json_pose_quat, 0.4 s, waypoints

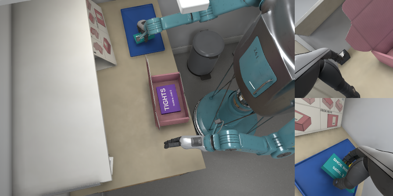R 526 -417 58, 0 0 -100, 21 -98 0, 50, tips 15 14 124, 21 79 125, 4 79 125. L 497 219 143, 34 -6 -94, -93 16 -34, 96, tips 15 12 123, 21 -106 124, 4 -106 125. Base. Camera 641 353 1135, -5 -35 -94, -98 21 -2
{"right": {"position": [0.526, -0.417, 0.058], "rotation": [0.001, -0.994, -0.108, -0.002], "gripper": 0.050, "thumb": [0.015, 0.014, 0.124], "index": [0.021, 0.079, 0.125], "middle": [0.004, 0.079, 0.125]}, "left": {"position": [0.497, 0.219, 0.143], "rotation": [0.112, -0.633, 0.754, -0.132], "gripper": 0.096, "thumb": [0.015, 0.012, 0.123], "index": [0.021, -0.106, 0.124], "middle": [0.004, -0.106, 0.125]}, "base": [0.000, 0.000, 0.000]}

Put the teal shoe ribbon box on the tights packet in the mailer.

{"right": {"position": [0.518, -0.386, 0.086], "rotation": [0.008, -0.984, -0.177, -0.031], "gripper": 0.035, "thumb": [0.016, 0.025, 0.122], "index": [0.021, 0.071, 0.124], "middle": [0.004, 0.073, 0.124]}, "left": {"middle": [0.005, -0.106, 0.125]}}
